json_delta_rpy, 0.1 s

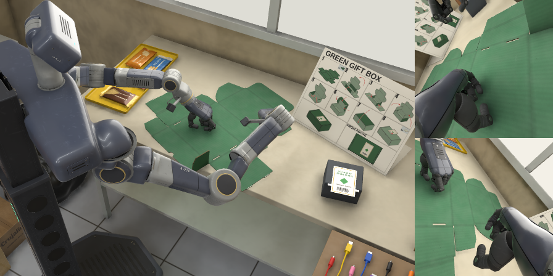R 653 -172 96, 7 10 -99, 52 85 12, 19, tips 17 23 107, 17 71 107, 6 43 74, -10 40 66, -22 39 59. L 546 46 -6, 1 -1 -100, -62 78 -1, 11, tips 16 -28 102, 18 -65 103, 6 -43 73, -10 -41 65, -21 -40 58. Base. Camera -227 -1014 1263, 43 56 -71, 81 -59 2

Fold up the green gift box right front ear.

{"right": {"position": {"x": -22.7, "y": 1.5, "z": 0.5}}, "left": {"grip": 0.20}}
